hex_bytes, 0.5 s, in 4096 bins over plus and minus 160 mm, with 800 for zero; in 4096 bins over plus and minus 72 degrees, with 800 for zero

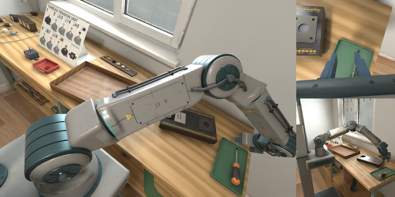R 536 534 359, 17 83 53, 98 -10 -14, 35. Base. Camera 662, 13 69 71, 98 -18 0

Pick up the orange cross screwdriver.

3B98025087508F89B1AE1800800800
